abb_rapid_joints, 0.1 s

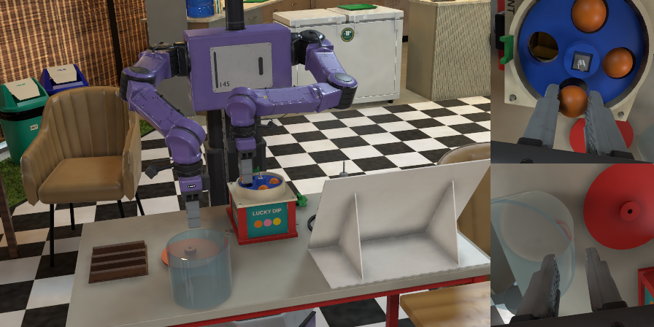R joints 89 23 75 46 -52 -93 -40, 664 -239 159, 0 0 -100, -100 1 0, 30. L joints 72 6 99 84 -69 -117 24, 460 -68 169, 0 0 -100, 100 -1 0, 29. Torso joints 785. Base. Camera 1896 -327 770, -92 17 -36, 20 98 -5
T_ROB_R: MoveAbsJ [89.3,23.3,74.7,46.2,-51.6,-93.3,-39.5], vmax, fine, tool0;
T_ROB_R: g_MoveTo 29.8;
T_ROB_L: MoveAbsJ [72.2,6.2,99.4,83.8,-69.1,-117.0,23.8], vmax, fine, tool0;
T_ROB_L: g_MoveTo 29.4;
Set_torso [785.2];
Set_base [0.0,0.0,0.0];

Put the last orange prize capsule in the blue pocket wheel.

T_ROB_R: MoveAbsJ [89.3,23.3,74.6,46.2,-51.6,-93.3,-39.5], vmax, fine, tool0;
T_ROB_L: MoveAbsJ [71.0,6.3,98.8,83.4,-71.1,-115.3,22.5], vmax, fine, tool0;
T_ROB_L: g_MoveTo 20.2;
